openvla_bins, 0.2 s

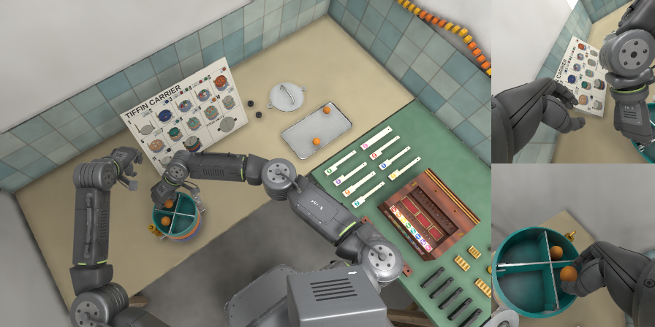R -260 131 1105, 0 37 93, -81 54 -22, 15, tips 13 20 104, 13 58 105, 6 38 53, -9 35 47, -18 35 43. L -318 10 960, 0 37 93, -19 91 -37, 24, tips 13 -21 104, 17 -57 105, 4 -58 105, -10 -58 102, -23 -60 92. Base. Camera 2026, 0 -37 -93

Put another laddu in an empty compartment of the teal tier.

128 132 138 127 128 128 1 128 128 128 128 128 128 128 128 128 128 128 128 128 128 128 128 128 128 128 128 128 77 128 128 128 128 128 128 128 128 128 128 128 128 128 128 128 128 128 128
